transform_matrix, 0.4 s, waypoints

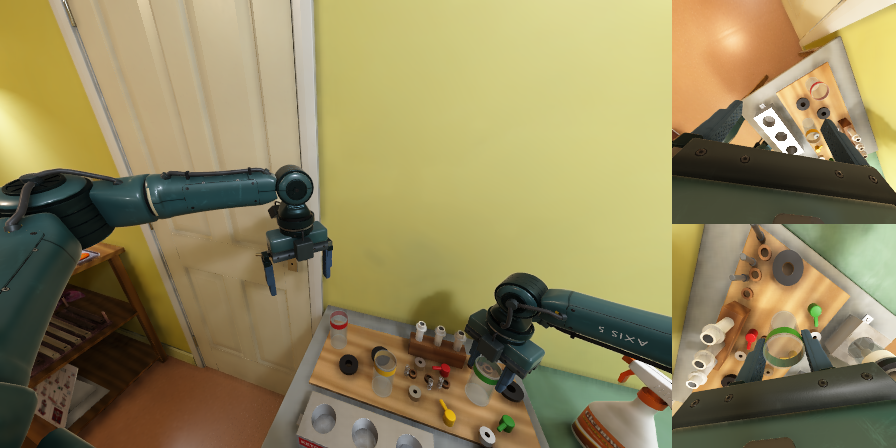R 496 -181 108, -1 0 -100, -71 -70 0, 47. L 462 219 276, 1 0 -100, 71 -71 0, 110. Base. Camera 117 28 586, 86 28 -42, 31 -95 0
right matrix: 0.700 -0.714 -0.005 0.496 -0.714 -0.700 0.000 -0.181 -0.004 0.004 -1.000 0.108; gripper: 0.047
left matrix: 0.706 0.708 0.007 0.462 0.708 -0.706 0.002 0.219 0.007 0.004 -1.000 0.276; gripper: 0.110
base: 0.000 0.000 0.000

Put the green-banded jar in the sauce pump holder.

right matrix: 0.700 -0.714 -0.004 0.383 -0.714 -0.700 -0.002 -0.075 -0.001 0.004 -1.000 0.145; gripper: 0.043
left matrix: 0.707 0.707 0.007 0.462 0.707 -0.707 0.002 0.219 0.007 0.004 -1.000 0.276
